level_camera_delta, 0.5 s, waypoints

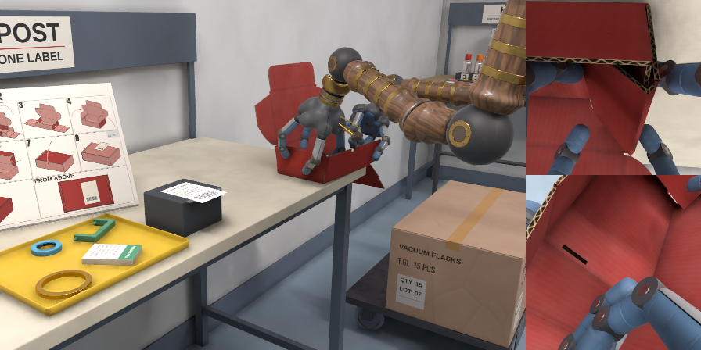R 263 380 1525, -56 60 -57, -72 -1 70, 161, tips 0 -95 180, -25 0 111, 1 86 179, 17 0 147. L 116 357 1353, -28 89 35, 2 37 -93, 84, tips 0 52 179, 53 0 179, 0 -52 179, -52 -1 179. Base. Camera 1264, 0 29 96, 100 0 0

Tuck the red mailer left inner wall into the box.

R500501500500500500526t500488498i500500502m500514500r504500496 L500501500500500500499t500500501i499501500m500499500r501500500 B500500500
